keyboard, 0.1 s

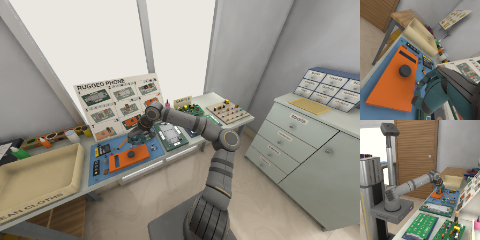R -208 468 386, 0 100 0, -100 0 -6, 0, tips 15 30 91, 16 46 92, 6 36 58. Base. Camera 1352, 0 63 78, 100 0 0

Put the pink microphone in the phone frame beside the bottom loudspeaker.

> d9 r1 w2 e4
